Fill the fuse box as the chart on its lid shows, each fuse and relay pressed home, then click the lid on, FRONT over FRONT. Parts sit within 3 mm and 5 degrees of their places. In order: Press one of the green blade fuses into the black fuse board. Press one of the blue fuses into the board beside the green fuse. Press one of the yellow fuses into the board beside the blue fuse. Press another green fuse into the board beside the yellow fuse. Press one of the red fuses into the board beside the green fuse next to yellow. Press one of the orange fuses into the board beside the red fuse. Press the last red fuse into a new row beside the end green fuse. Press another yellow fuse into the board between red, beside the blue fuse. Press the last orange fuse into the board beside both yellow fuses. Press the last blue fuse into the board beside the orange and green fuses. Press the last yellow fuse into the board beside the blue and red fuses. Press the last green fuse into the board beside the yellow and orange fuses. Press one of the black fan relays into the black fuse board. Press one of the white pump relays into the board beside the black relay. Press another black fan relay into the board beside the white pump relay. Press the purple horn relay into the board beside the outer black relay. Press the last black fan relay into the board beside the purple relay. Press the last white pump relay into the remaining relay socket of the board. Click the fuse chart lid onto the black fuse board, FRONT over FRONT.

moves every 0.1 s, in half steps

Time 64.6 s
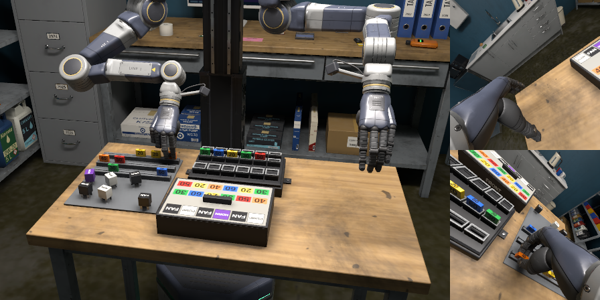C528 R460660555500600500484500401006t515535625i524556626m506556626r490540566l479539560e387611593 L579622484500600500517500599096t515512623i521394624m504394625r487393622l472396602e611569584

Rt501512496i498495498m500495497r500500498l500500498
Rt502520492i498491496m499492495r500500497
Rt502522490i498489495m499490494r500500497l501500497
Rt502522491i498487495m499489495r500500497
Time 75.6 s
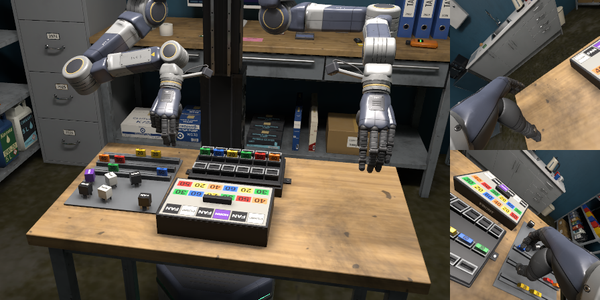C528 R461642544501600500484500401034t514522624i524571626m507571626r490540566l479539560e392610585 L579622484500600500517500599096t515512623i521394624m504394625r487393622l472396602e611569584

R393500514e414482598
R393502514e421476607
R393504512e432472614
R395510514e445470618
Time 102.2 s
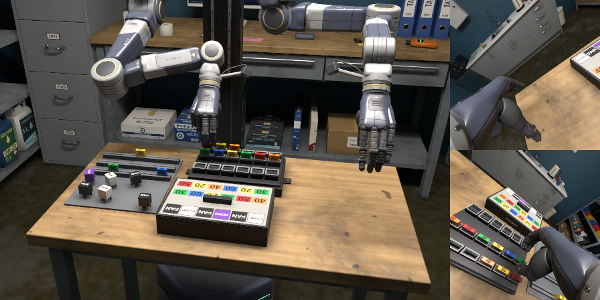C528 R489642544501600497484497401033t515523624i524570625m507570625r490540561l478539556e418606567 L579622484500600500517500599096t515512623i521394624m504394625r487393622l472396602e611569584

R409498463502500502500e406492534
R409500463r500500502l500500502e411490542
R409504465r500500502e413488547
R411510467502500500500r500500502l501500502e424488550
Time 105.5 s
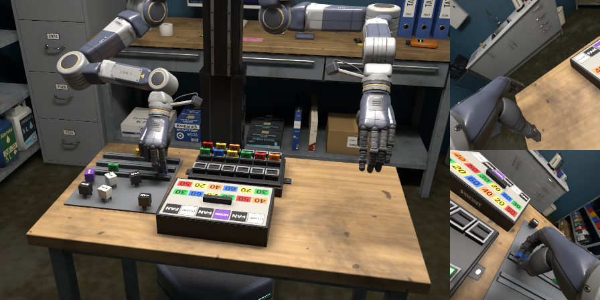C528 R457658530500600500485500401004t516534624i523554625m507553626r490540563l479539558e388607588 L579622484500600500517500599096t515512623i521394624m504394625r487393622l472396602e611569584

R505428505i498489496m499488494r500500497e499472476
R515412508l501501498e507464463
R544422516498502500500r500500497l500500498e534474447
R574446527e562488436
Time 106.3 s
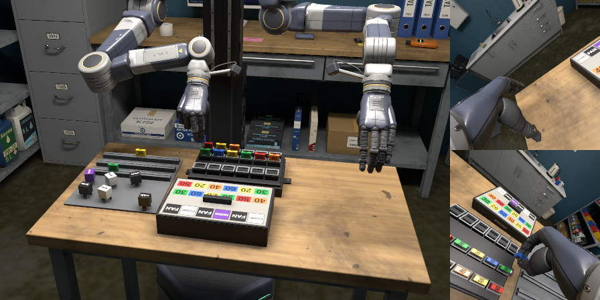C528 R483638538500600498484498401003t516534624i523553625m509552626r490540558l479540553e410602567 L580623484500600500517500599096t515512623i521394624m504394625r487393622l472396602e611569584

R599500536
R599500536498500500500
R599502536m501489494r500501499l500501499e607496484
R595506534498500498500e602492491
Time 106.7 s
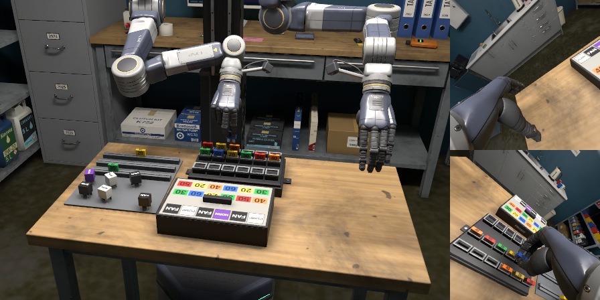C528 R508639546499600497484497401003t516534624i523554625m504551625r490541557l478541551e434602562 L580622484500600500517500599096t515512623i521394624m504394625r487393622l472396602e611569584

R576518527
R551532520t501521492r500502499l500501500
R524530511
R505524505498500500500
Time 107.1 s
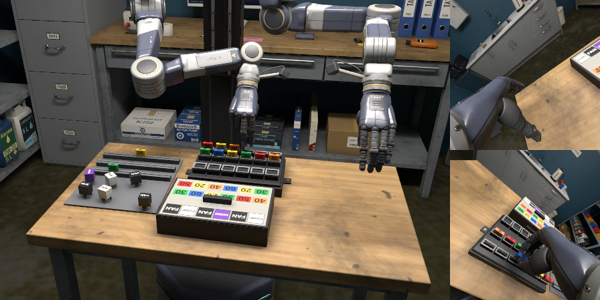C528 R518645549499600496484496401003t516534624i523554625m504552625r490543556l478542551e446604563 L580622484500600500517500599096t515512623i521394624m504394625r487393622l472396602e611569584

R498516502
R498512502
hold
Rt500521492i498490496
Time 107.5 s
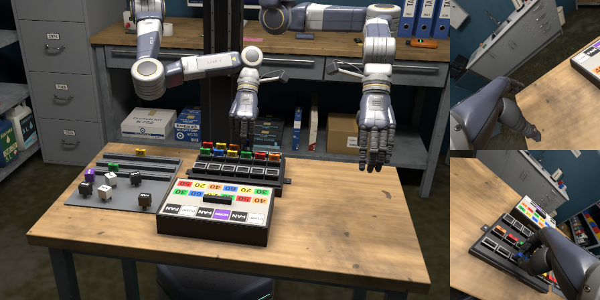C528 R518647550499600496484496401003t516534624i523554625m504552625r490543556l478542551e446605563 L580622484500600500517500599096t515512623i521394624m504394625r487393622l472396602e611569584

hold
hold
R498500500502494500500
R498502498502488500500
R496504499500490500500
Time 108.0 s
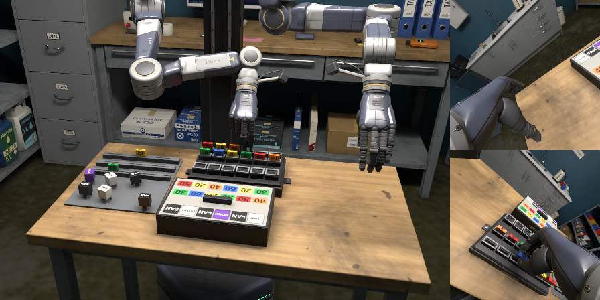C528 R518647549499600497488497401003t515534624i522554625m504552625r490543556l478542551e444605563 L580622484500600500517500599096t515512623i521394624m504394625r487393622l472396602e611569584

R498506500t499521492i499489495
R498510502
R499512504
R498510502
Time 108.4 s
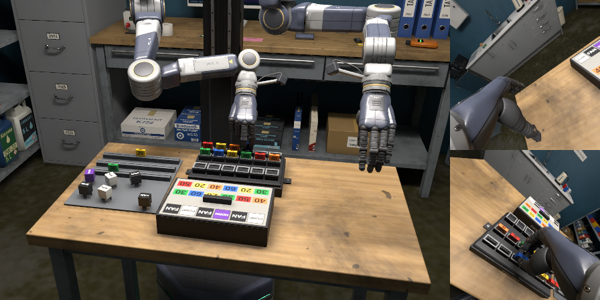C528 R517649549499600496490496401003t515534624i524553625m504552625r490543556l478542551e444606564 L580622484500600500517500599096t515512623i521394624m504394625r487393622l472396602e611569584

R498508502
Re500496498
hold
hold
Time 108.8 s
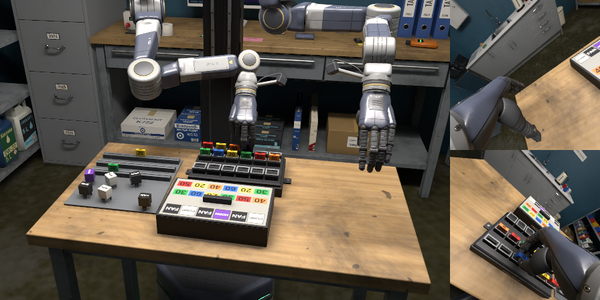C528 R517650549500600496490496401003t515534624i524553625m504552625r490543556l478542551e443605563 L579622484500600500517500599096t515512623i521394624m504394625r487393622l472396602e611569584

hold
Rt500527488i497488494m501486492r499500501
R498506502t504544474i495479488m499477485r500499501l501499501
R496510502t508553461i493472483m499471479
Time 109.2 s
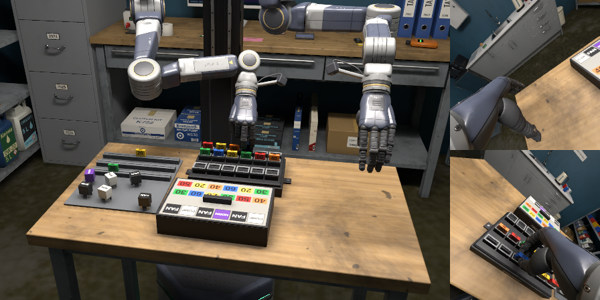C528 R518650549499600496490496401002t514535623i523553624m505552625r490543557l478542551e444605563 L579622484500600500517500599096t515512623i521394624m504394625r487393622l472396602e611569584

R497516504t509553461m499471478
R495524507i493471482r500501499l500500499
R495528507i493470482
R495536509502500500500t510552460i493471483m497470478l500501499
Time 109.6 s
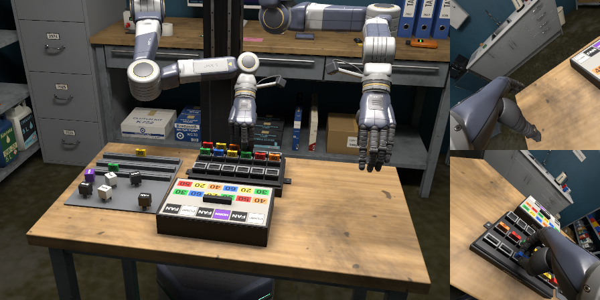C528 R517652549500600495490495401001t516536623i524553625m506552625r490543556l478541551e443607564 L579622484500600500517500599096t515512623i521394624m504394625r487393622l472396602e611569583

R493542509
R493536509
hold
hold
R495524507t504531485i496484493m499484491
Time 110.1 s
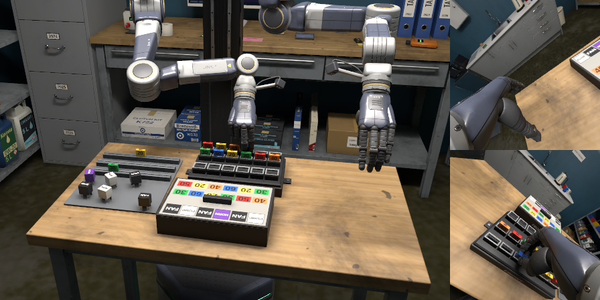C528 R517652549501600495490495401001t516536623i523553625m506552625r490543556l478542551e442607564 L579622484500600500517500599096t515512623i521394624m504394625r487393622l472396602e611569583

R497512504t500501500i500500501m500499500
R498504502t500498500i501501500m500501500
R498496502t500497500i502502500m501502500
R499478504t500498499i501504499m500504500e503484494
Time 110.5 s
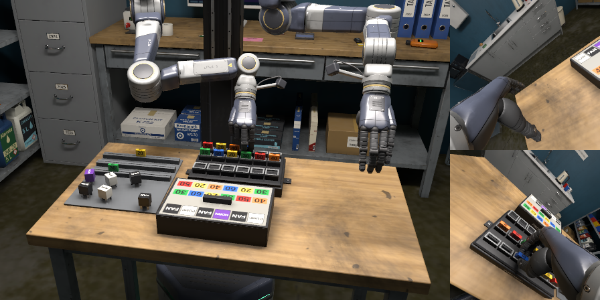C528 R517652549500600497490497401008t516532623i524556626m506554626r490543556l478542551e443607564 L579623484500600500517500599096t515512623i521394624m504394625r487393622l472396602e611569583

R491460505t500495500i500509500m500511500r500499502l500499501e499478490
R461454507t500488501i500514500m500516500r500500504l501497503e471486492
R429460509500502500500t499491501r500499504l500499504e441496496
R407474512502502500500t499495501i500507500r500497504l500499503e420502504
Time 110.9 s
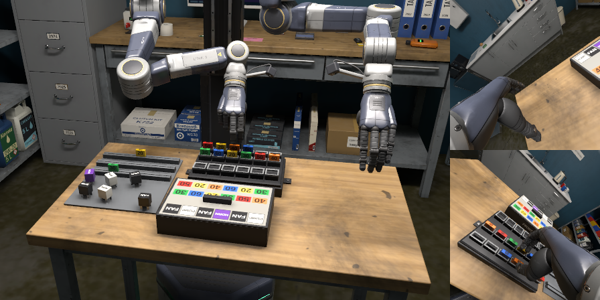C528 R507643550500600497489497401032t515523624i524569625m506570625r490542560l478540554e436604563 L580622484499600500517500599096t515512623i521394624m504394625r487393622l472396602e611569584

R399490513502502500500r500497504l500499506e407506514
R397500513r500499504e402506523
R399502513502502502500r500500504e401504531
R399500515502502502500r500500502e398498539
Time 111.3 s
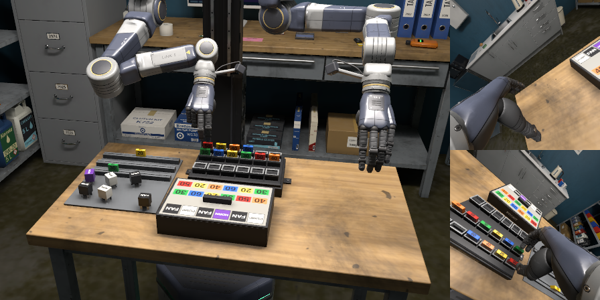C528 R485642553500600498488498401033t515522624i524570625m506571625r490540565l478539559e415606568 L579622484500600500517500599096t515512623i521394624m504394625r487393622l472396602e611569584

R399500515r500500502e395492548
R399500513502502500500e393486558
R399500511e394480572
R397500511e396470586
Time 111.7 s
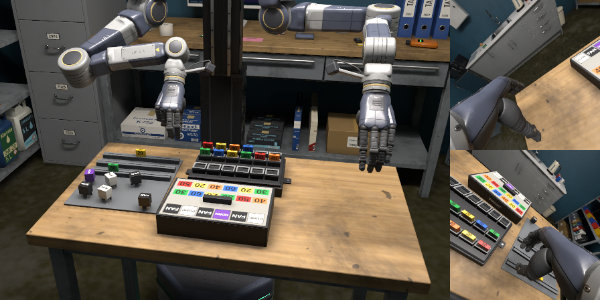C528 R463642555501600499487499401033t515522624i524570625m506571625r490540566l478539559e391603581 L579622484500600500517500599096t515512623i521394624m504394625r487393622l472396602e611569584

R397502513500504502500e400466598
R401510515502504500500e411458608
R409518512502502500500e426456612
R427524509e450466595
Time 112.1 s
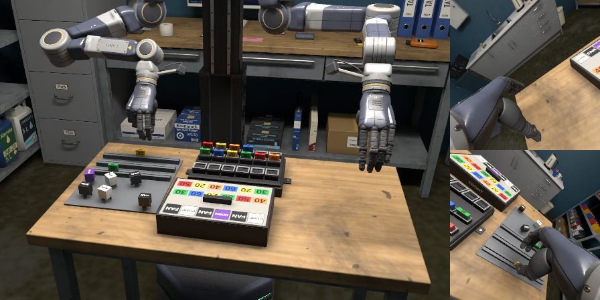C528 R442645558500600500485500401033t515522624i524570625m506571625r490540566l478539559e371594604 L579622484500600500517500599096t515512623i521394624m504394625r487393622l472396602e611569584

R448528507500502500500e474478566
R472526504e488492536
R488518502
R496514502
